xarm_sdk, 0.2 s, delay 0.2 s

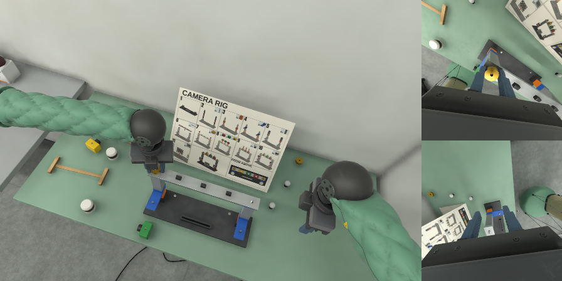R 676 -514 317, 0 0 -100, -100 -1 0, 48. L 713 -85 240, 0 0 -100, 36 -93 0, 29. Base. Camera 384 -303 978, 54 11 -83, 30 -95 8
right.set_servo_cartesian([675.9, -514.1, 316.8, -180.0, 0.0, -89.2])
right.set_gripper_position(373)
left.set_servo_cartesian([712.5, -84.9, 240.2, 180.0, 0.0, 21.1])
left.set_gripper_position(221)
base.move(0.0, 0.0, 0.0)

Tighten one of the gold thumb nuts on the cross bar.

right.set_servo_cartesian([675.9, -514.5, 316.5, -180.0, 0.0, -89.2])
left.set_servo_cartesian([712.6, -84.9, 239.8, 179.9, 0.1, -29.5])
left.set_gripper_position(136)
base.move(-0.1, 0.0, 0.0)
